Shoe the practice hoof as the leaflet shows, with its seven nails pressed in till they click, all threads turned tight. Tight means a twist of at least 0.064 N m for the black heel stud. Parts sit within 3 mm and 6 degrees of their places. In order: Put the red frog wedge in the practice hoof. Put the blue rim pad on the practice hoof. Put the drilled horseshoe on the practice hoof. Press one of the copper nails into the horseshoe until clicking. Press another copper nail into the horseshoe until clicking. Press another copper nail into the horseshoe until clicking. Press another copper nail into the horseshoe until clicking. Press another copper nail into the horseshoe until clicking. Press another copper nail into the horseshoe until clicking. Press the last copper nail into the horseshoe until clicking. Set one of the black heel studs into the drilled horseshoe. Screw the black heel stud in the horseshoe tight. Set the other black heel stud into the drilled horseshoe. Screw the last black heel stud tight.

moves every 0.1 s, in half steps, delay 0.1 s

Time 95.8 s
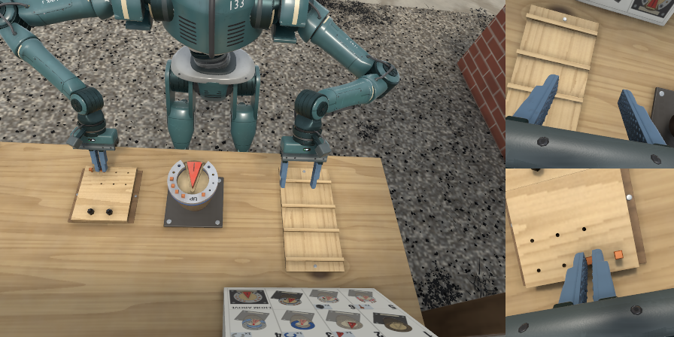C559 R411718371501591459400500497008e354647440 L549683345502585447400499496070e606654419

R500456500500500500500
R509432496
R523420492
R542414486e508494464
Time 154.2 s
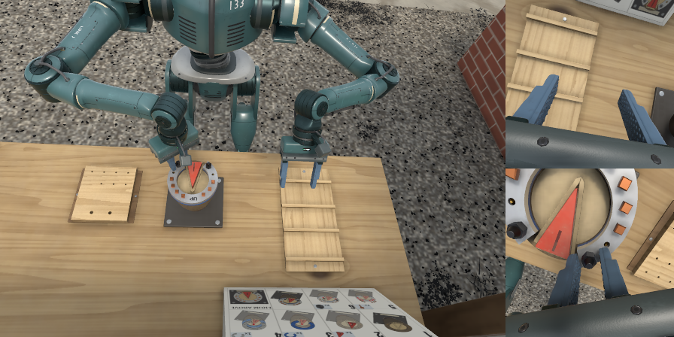C559 R470691363500600500438500422023e399644387 L548682345502585447400499496070e606654419

R500500500502388499500
R498500501501388502500
R500500500500388500500
R500500500500386500500
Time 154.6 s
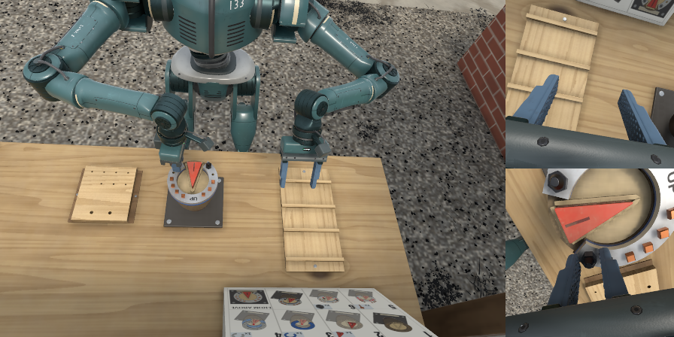C559 R470691363500600500513500401023e398643387 L548683345502585447400499496070e606654419

R500500500500386500500
R500500500501388502500
R500500500501388502500
R500500500500388500500
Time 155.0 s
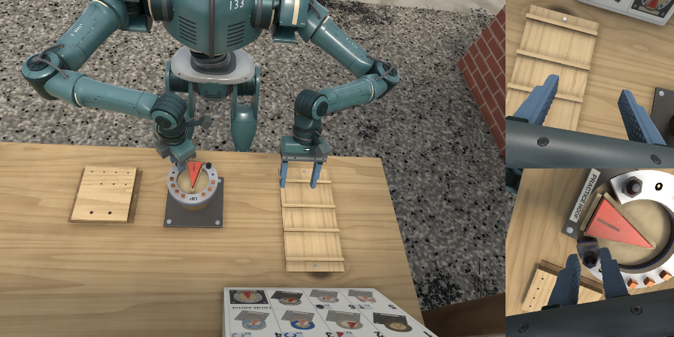C559 R470691363500600500581500441023e398642387 L548683345502585447400499496070e606654419

R500500500500388500500
R500500500501388502500
R500500500501386502500
R500500500500394500500
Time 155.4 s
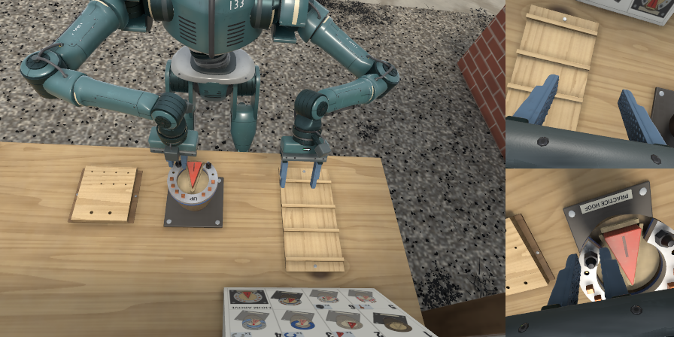C559 R470691363500600500599500517023e398641387 L548682345502585447400499496070e606654419

R500500500500432500500
R500500500500472500500
hold
R500500500500500500476
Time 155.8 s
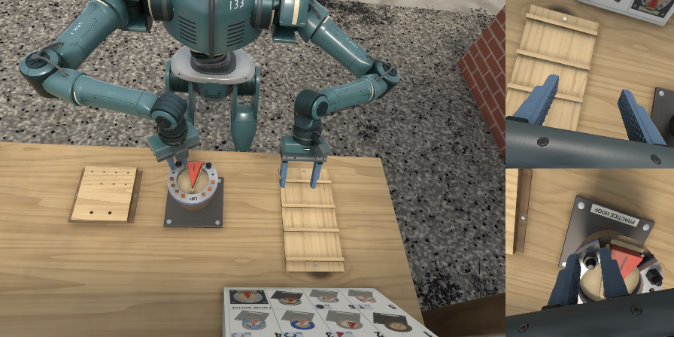C559 R470691363500600500583500555023e398641387 L548683345502585447400499496070e606654419

hold
hold
hold
hold
